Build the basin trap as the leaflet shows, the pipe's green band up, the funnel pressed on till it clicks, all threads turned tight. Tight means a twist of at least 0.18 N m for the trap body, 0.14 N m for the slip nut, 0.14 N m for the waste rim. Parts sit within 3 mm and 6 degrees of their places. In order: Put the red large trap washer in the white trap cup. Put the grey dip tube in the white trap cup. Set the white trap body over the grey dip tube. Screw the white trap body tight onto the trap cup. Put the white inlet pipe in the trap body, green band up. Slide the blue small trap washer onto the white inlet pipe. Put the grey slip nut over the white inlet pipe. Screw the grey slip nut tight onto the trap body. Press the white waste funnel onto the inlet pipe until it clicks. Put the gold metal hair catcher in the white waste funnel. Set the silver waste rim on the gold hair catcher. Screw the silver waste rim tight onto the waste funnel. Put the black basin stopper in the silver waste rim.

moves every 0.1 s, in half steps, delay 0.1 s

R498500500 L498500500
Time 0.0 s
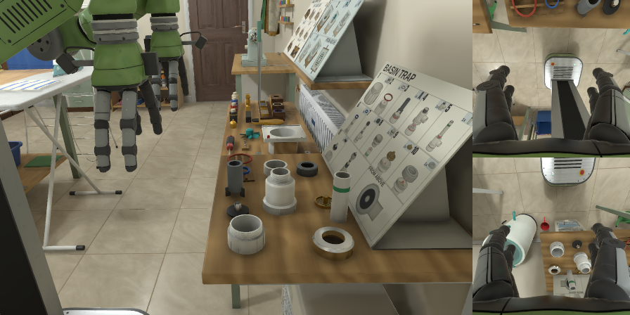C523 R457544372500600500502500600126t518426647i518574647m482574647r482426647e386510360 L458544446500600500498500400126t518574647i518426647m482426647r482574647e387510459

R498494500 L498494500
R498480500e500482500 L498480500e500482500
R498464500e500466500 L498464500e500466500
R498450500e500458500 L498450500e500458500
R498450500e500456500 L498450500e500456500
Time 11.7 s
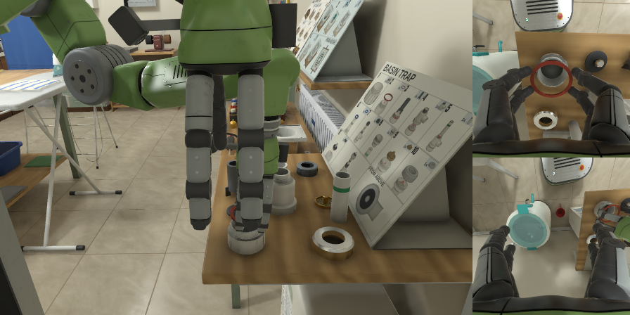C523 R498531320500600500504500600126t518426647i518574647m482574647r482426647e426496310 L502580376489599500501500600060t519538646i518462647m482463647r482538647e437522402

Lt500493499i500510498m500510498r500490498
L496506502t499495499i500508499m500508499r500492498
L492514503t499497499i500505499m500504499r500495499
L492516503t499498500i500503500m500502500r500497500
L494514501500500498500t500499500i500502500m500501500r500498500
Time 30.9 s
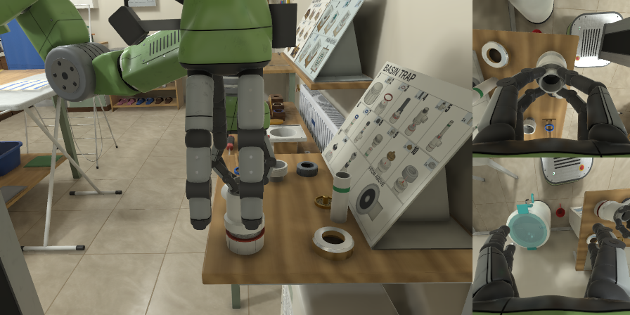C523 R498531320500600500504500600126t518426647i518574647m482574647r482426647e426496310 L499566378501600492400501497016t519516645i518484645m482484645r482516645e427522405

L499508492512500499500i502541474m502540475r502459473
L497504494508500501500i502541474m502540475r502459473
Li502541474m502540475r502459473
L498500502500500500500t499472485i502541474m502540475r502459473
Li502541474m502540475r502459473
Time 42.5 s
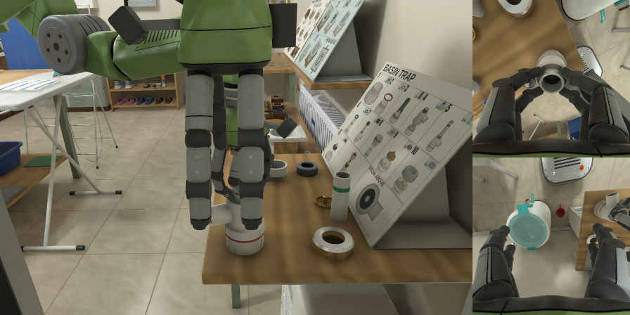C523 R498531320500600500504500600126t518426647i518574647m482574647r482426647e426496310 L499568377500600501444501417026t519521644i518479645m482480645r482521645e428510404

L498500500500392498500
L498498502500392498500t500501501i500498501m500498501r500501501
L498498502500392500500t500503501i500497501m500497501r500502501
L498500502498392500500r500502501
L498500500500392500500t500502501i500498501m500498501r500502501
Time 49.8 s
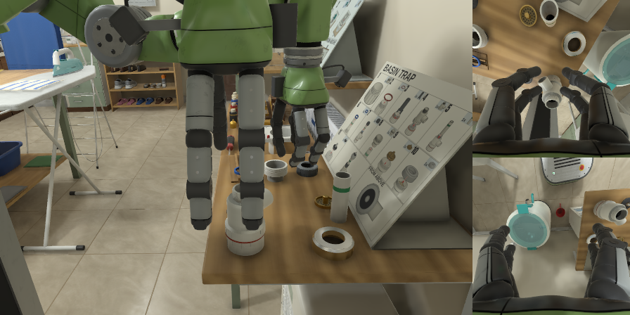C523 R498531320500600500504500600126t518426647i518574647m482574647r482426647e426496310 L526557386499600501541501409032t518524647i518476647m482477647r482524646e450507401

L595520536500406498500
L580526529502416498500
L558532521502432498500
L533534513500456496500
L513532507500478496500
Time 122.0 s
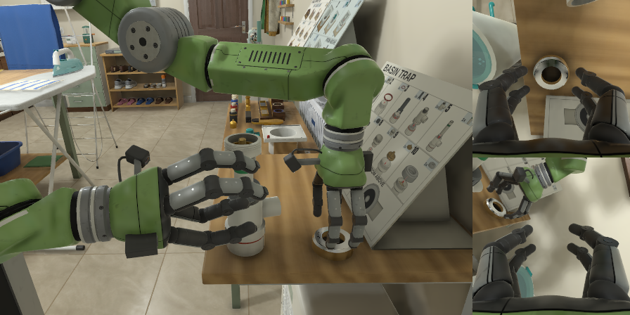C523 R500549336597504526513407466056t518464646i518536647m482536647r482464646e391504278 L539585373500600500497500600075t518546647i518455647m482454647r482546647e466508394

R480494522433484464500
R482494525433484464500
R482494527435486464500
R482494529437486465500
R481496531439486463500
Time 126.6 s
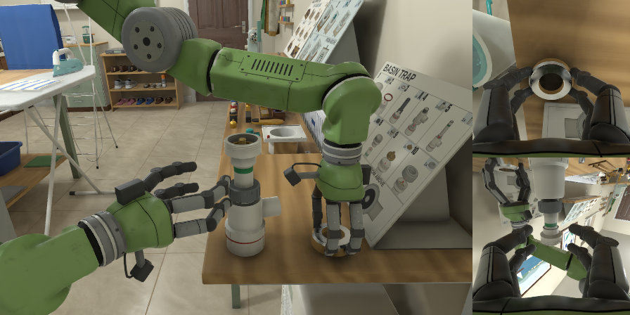C523 R486558360567499575425500567056t518464646i518536647m482536647r482464646e384511301 L539590373500600500494500600056t519536646i518464646m482465646r482535646e466508394

L470406522496436500500
L464398527496430502500
L461396529496428504500
L461396529496426504500
L461398529496426506500
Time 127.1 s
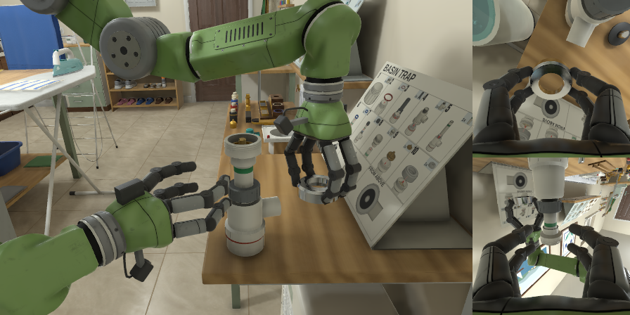C523 R485558360566499575425500566056t518464646i518536647m482536647r482464646e384511301 L531566379502600496442504582056t519536646i518464646m482465646r482535646e455511399

R500498502 L460398527496428506500
R509500511e500502496 L448404520496428506500e471468512
R522500524e509510493 L435412511496428506500e455456512
R533500537 L418432497495428508500
R538500545 L407454486495430508500
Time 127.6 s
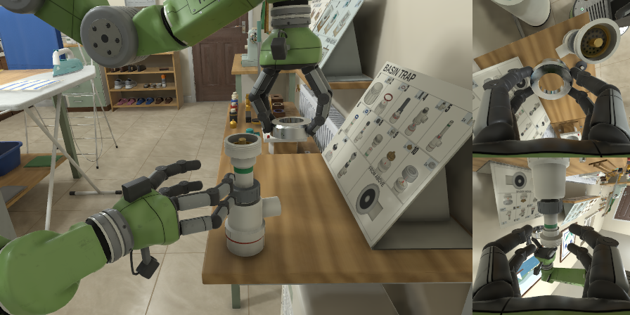C523 R487558361566500575425500566056t518464646i518536647m482536647r482464646e387512299 L520542384503600493406505535056t519536646i518464646m482465646r482535646e446506403

R538502545e532514479 L415474481495440508500e429474510
R537500539t500503500i500497500m500497500r500503500 L433488482497454508500e441476509
R527500532498500500500t500508500i500491500m500491500r500508500 L459506489499472506500e465492507
R520500526t500512500i500488500m500488500r500512500 L478518496500486504500e482506504
R511500515t500512500i500488500m500488500r500512500 L492514499
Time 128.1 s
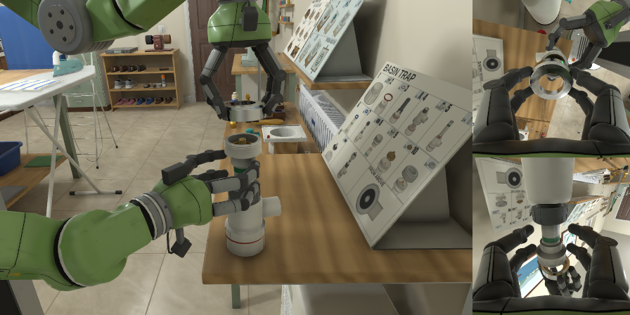C523 R497558373566499575425500566050t518467646i518533647m482533647r482467647e399518294 L500534380503600491402501482056t519536646i518464646m482465646r482535646e430502405

Rt500503499i500494498m500494498r500505499e508488501
Rt500511496i500482493m500480493r500520493e506484501 L498500500
Rt500522490i500468484m500464483r500536483e504486500
Rt500530485i500460477m500455475r500546474e502488500
R498498498t500528486r500545475
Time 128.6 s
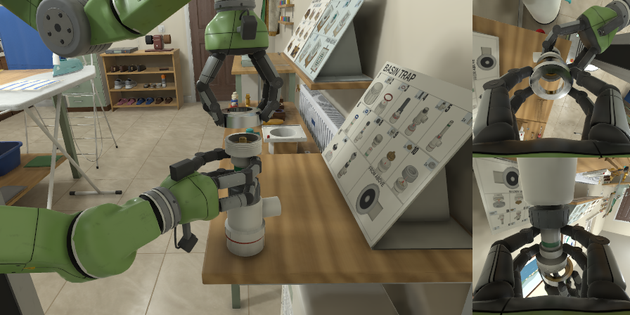C523 R499558375566500575425500566026t518478645i518520645m482525646r482474646e401519294 L499536380502600491402500480056t519536646i518464646m482465646r482535646e429502405

Re502488500
Rt500527487
Ri500462478 Lt499475493i501537488m501536488r501465489
R496498498
hold
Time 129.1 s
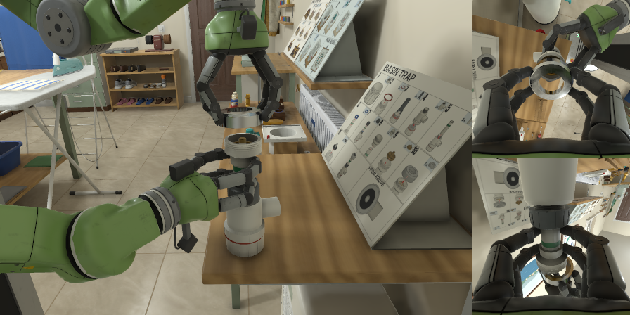C523 R499558375566500575425500566025t518479645i518520645m482524646r482475646e401518294 L499536380502600491402500480056t519536646i518464646m482465646r482535646e429502405

Li501537487m501537487r501464488
hold
hold
L499504494
L499510488
L501514486
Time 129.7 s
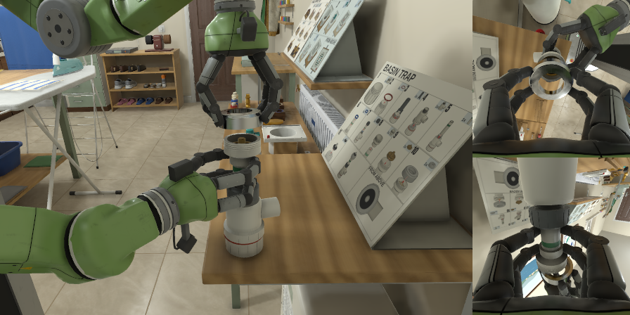C523 R498558374566500575425500566025t518479645i518520645m482524646r482475646e400518294 L499537379502600491402500480056t518536646i518464646m482465646r482535646e429503405

L501516490
L499516494
L498512496498500498500
L499506494
L499502492500500500500
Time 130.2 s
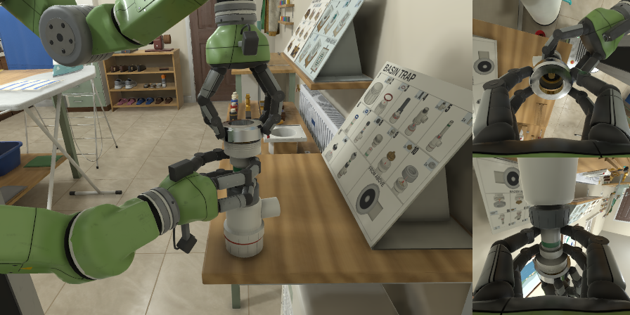C523 R498558374566500575425500566025t518479645i518520645m482524646r482475646e400518294 L499541377503599490402500480056t518536646i518464646m482465646r482535646e429506404

L501502492506500501500
L501506494510500501500
L498508498512500501500
L498510500512500503500
L498510502508500501500t500474493i501538487m501537487r501464488
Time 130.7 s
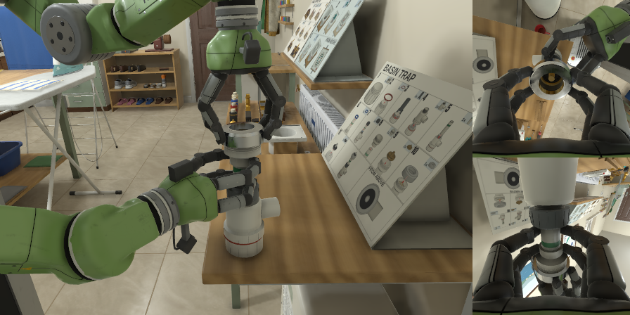C523 R498558374566500575425500566025t519479645i518520645m482524646r482475646e400518294 L499542376502600496402501480056t518536646i518464646m482465646r482535646e431505403

hold
hold
R498498502
Li501537487m501537487r501464488
L498500500500502500500i501537487m501537487r501464488
L500502500500516500500i501537487m501537487r501464488
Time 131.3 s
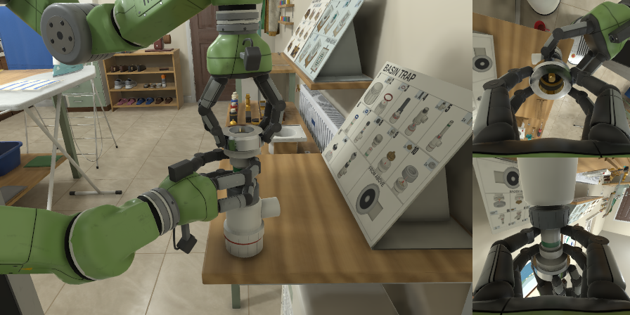C523 R498558374566499575425500566025t519479645i518520645m482524646r482475646e400518294 L499543376501600500402501480056t519536646i518464646m482465646r482535646e431505403

L500504500502534500500i501537487m501537487r501464488
L498504500502568498500i501537488m501536488r501464489
L498504500500600498500i501537488m501537488r501464488
Re500502500 L498504502500614500500i501537488m501537488r501464488e492478503
L498504502500616500500i501537488m501536488r501464489
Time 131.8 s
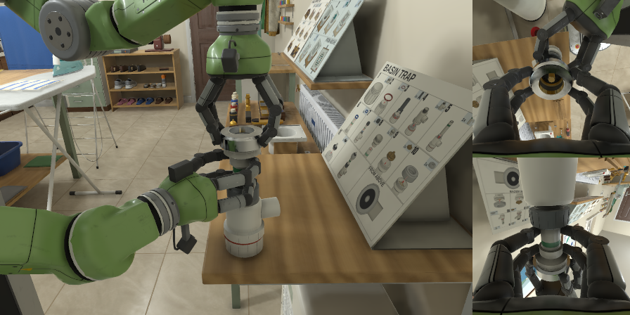C523 R498558374566499575425500566025t519479645i518520645m482524646r482474646e400518294 L499543376501600500404501526056t519536646i518464646m482465646r482535646e431503403

L498504500500618498500i501537488m501537488r501464489
L498504500502618498500i501537488m501536488r501464489
L498504500502618500500t499475493i501537488m501536488r501464488
L498504500502618500500i501537488m501536488r501464488
L498504500500618500500i501537488m501536488r501464488e498498500
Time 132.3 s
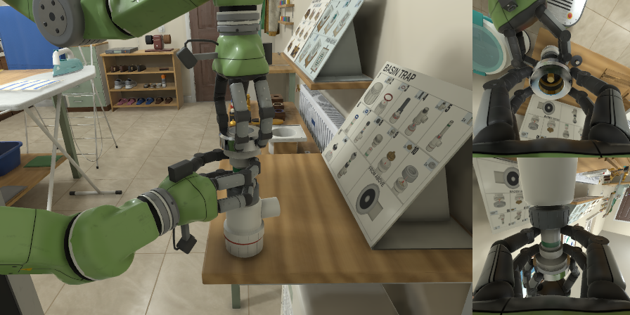C523 R498558374566499575425500566025t519479645i518520645m482524646r482475646e400518294 L499543375500600499476501597056t519536646i518464646m482465646r482535646e429498403

Re502490498 L498504500500618500500i502537488m502537488r502464488e502508498
L498504502502618500500t499474493i502537488m502537488r502464488
L496504502502618498500i502537488m502537487r502464488e498498500
Re502494500 L496504502502618498500i502537487m502537487r502464488e498506500
L496504502502618500500i502537488m502537488r502464488e500508500
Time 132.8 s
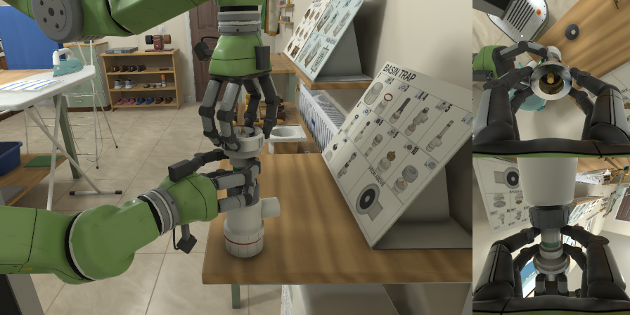C523 R498558374566499575425500566025t519479645i518520645m482524646r482475646e400518294 L499543375500600499574501568056t518536646i518464646m482465646r482535646e429497404

L498504500502618500500i502537488m502537488r502464488
L498504502500618500500i502537488m502537488r502464488e500498500
L496504502500618500500i502537487m502537487r502464488e498504500
L498504502500618498500i502537487m502537487r502464488e498504500
L498504502502618498500i502537487m502537487r502464488e498500500
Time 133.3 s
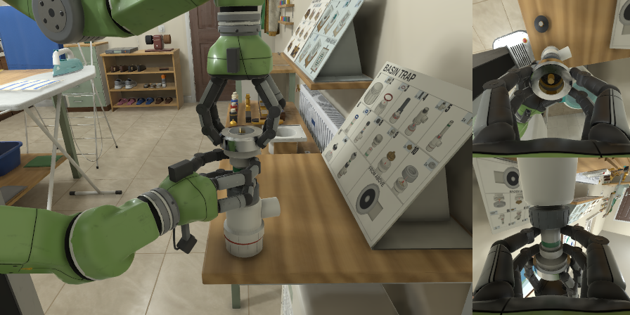C523 R498558374566500575425500566025t519479645i518520645m482524646r482475646e401518294 L499543375500600499595500468056t518536646i518464646m482465646r482535646e429497403

L498504502502618500500i502537487m502537487r502464488e500502500
L498504502502618500500i502537487m502537487r502464488e500504500
L498504502500618500500i502537487m502537487r502464488e498502500
L498504502500618500500i502537487m502537487r502464488e498502500
L498504502502612500500i502538487m502537487r502464488e500502500
